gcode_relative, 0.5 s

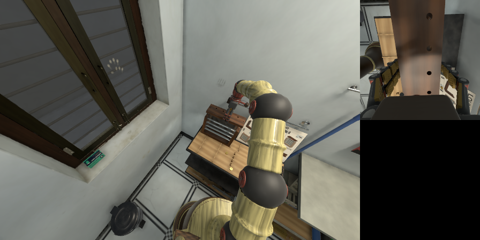R 766 -23 333, 0 1 -100, 94 -34 0, 100. Base. Camera 58 209 1058, 62 14 -77, 22 -97 0

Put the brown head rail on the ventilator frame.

G91 G1 X0.2 Y1.2 Z-9.4 A-0.2 B0.1 C-0.5 S84.9
